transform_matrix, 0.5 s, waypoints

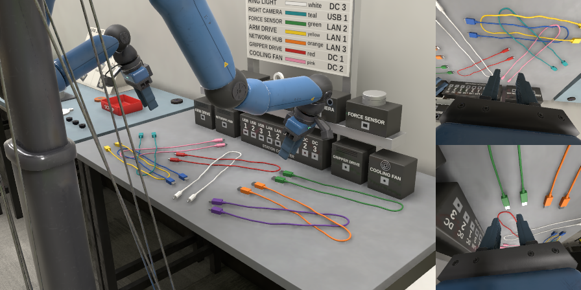R 536 -134 80, -7 41 -91, -98 -17 0, 34. L 305 224 207, 34 -5 -94, 13 99 0, 34. Base. Camera -461 -1048 654, 58 72 -38, 76 -64 -5
right matrix: 0.160 -0.985 -0.069 0.536 -0.896 -0.174 0.409 -0.134 -0.415 -0.004 -0.910 0.080; gripper: 0.034
left matrix: -0.931 0.133 0.340 0.305 0.124 0.991 -0.048 0.224 -0.344 -0.003 -0.939 0.207; gripper: 0.034
base: 0.000 0.000 0.000

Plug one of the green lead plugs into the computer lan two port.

right matrix: 0.187 -0.979 -0.082 0.538 -0.887 -0.204 0.415 -0.129 -0.423 -0.005 -0.906 0.077
left matrix: -0.931 0.133 0.341 0.304 0.124 0.991 -0.048 0.224 -0.344 -0.003 -0.939 0.207
